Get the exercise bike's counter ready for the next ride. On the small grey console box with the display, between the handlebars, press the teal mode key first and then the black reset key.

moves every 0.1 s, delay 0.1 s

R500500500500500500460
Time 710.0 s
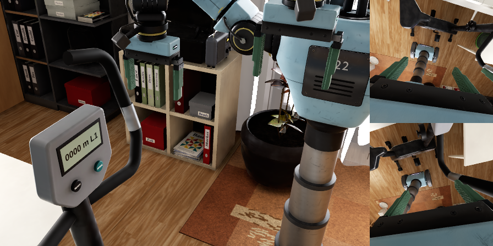C530 R487591441501600501411500546110e488522514 L551566401501600500411501546110e622524384

R500501497499503501460
R499502493497507502460
R498503490495511503460
R497503487494515504460
R496504485493517504460
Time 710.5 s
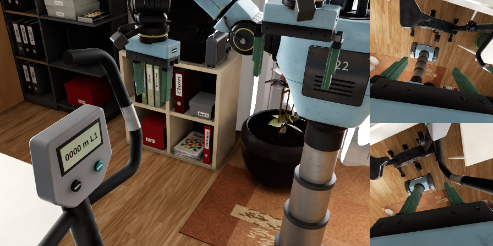C530 R486592438497600495418500557054e488521513 L551566401501600500411501546110e622524384

R496505485493517505460
R496504486493517505467e504494492
R496504485493517505500e499499493
R495505485492517504500e496502492
R494505486492517504500e496502492
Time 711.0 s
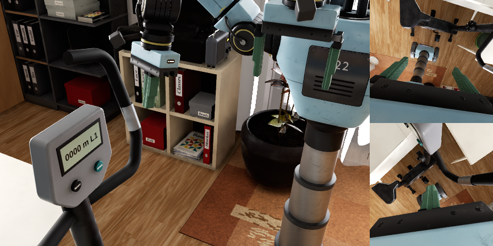C530 R484595430484598486441502580000e490517509 L551566401501600500411501546110e622524384

R495504487493517505500e496502490
R495504486493517505500e494505489
R495505486493517505500e492507488
R494506487493517504500e494505487
R493505488493517504500e495504486
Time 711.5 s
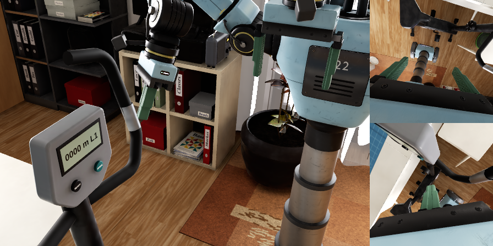C530 R481597422470593480469510594000e487519503 L551566401501600500411501546110e622524384

R493505488492517505500e496503484
R494505488492517505500e495505483
R494505488493517505500e496506481
R493506488493518505500e494509481
R493506489493517504500e492513481
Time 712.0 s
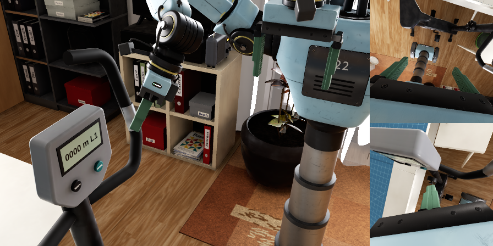C530 R477600416455587481499521598000e485522493 L551566401501600500411501546110e622524384

R492506489493517504500e490515482
R492506490492517505500e491517481
R493506490492517505500e493517480
R493506490493517505500e498511478
R493505491494515504500e500508480
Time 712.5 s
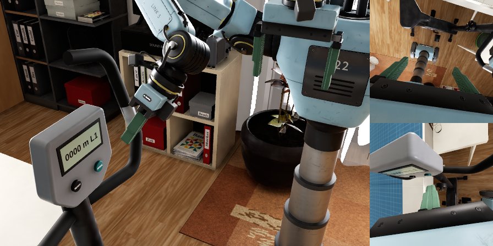C530 R473604410442580486528536589000e481530483 L551566401501600500411501546110e622524384

R495504493495512503500e498510485
R497503496497508502500e497509491
hold
hold
hold
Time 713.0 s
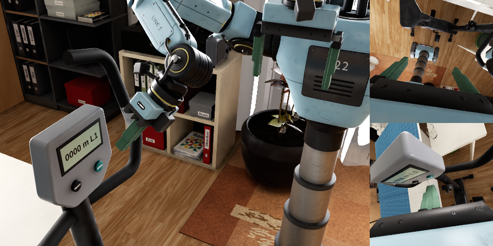C530 R471605407436577491540542582000e480534476 L551566401501600500411501546110e622524384

R499502499
R494512496
R489523492
R485528492
R483525494
R484516498
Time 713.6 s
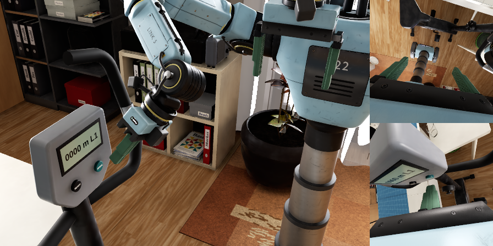C530 R467613404437577491540542582000e479538472 L551566401501600500411501546110e622524384

R488508502
R490503504
R491500504
R494499502
hold
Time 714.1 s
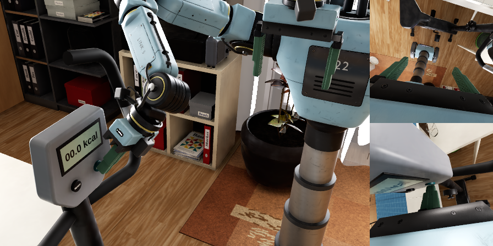C530 R460618405437577491539542582000e477541473 L551566401500600500411501546110e622524384

hold
R504501499
R510501493
R508501481500500500500
R500500471
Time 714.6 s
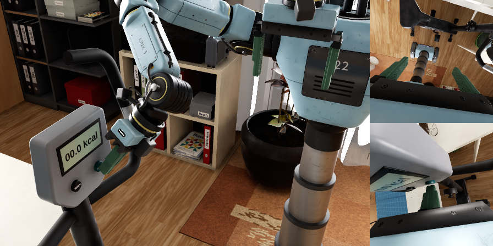C530 R462618404437577491539542582000e478541471 L551566401501600500411501546110e622524384

R490500466
R482500467
R481499479
R484499494
R486499503
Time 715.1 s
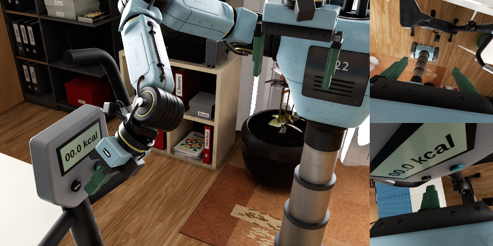C530 R456618388437577491540542582000e482543460 L551566401501600500411501546110e622524384

R489500505
R494500503
hold
hold
hold
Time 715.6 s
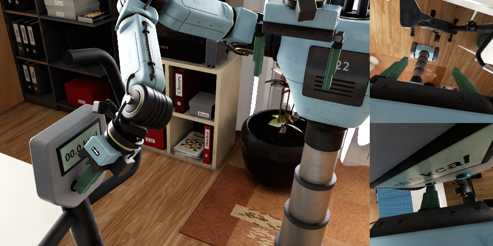C530 R453618389437577490539542582000e481544462 L551566401500600500411501546110e622524384

R508500496
R518499492
R515499493
hold
hold
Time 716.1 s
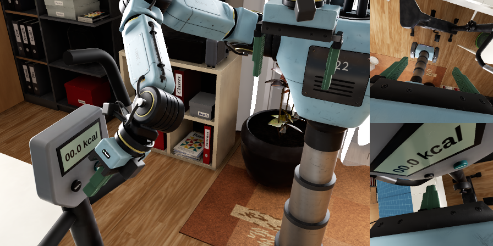C530 R458617387437577491539542582000e483543458 L551566401501600500411501546110e622524384

hold
hold
R509497497500500500540
R518493495500500500540e503499495
R525488494500500500540e502501495
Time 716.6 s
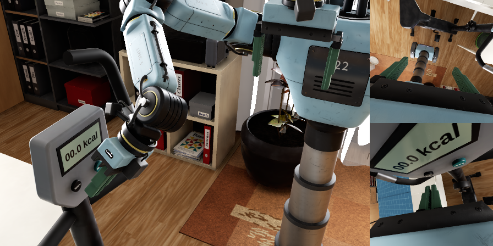C530 R460617386437577491539542582010e483542458 L551566401501600500411501546110e622524384

R529485494500500500540e501503496
R530482496500500500540e501503496
R528480498500500500540e501502497
R522482500500500500540e501501498
R514486500500500500535e501500499
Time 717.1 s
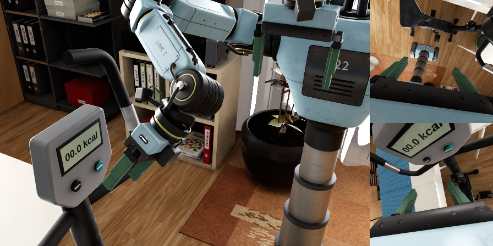C530 R475607384437577490539542582082e484543456 L551566401501600500411501546110e622524384

R507492500
hold
hold
hold
hold
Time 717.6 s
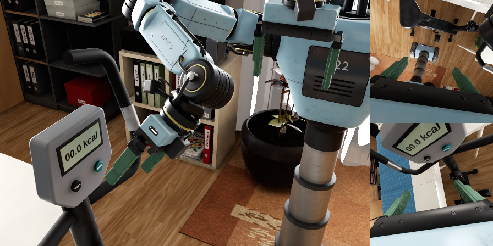C530 R478604384437577490539542582110e485543455 L551566401501600500411501546110e622524384

hold
hold
hold
hold
hold
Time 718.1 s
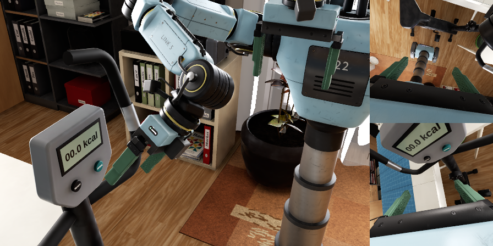C530 R478605384437577490539542582110e485543455 L551566401501600500411501546110e622524384

done
